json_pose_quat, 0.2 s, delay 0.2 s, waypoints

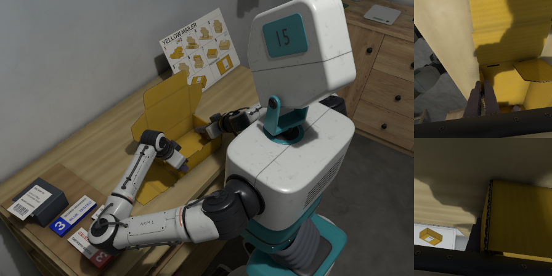R 520 -157 24, 77 0 -64, 0 100 0, 9. L 406 45 45, 2 -46 -89, 100 1 2, 8. Base. Camera -229 599 1025, 49 -52 -70, -73 -69 0
{"right": {"position": [0.520, -0.157, 0.024], "rotation": [0.426, 0.000, 0.905, 0.000], "gripper": 0.009}, "left": {"position": [0.406, 0.045, 0.045], "rotation": [0.177, 0.686, 0.687, -0.161], "gripper": 0.008}, "base": [0.000, 0.000, 0.000]}

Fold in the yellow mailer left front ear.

{"right": {"position": [0.522, -0.159, 0.022], "rotation": [0.440, 0.006, 0.898, -0.004], "gripper": 0.000}, "left": {"position": [0.403, 0.044, 0.045], "rotation": [0.174, 0.691, 0.680, -0.170], "gripper": 0.020}}
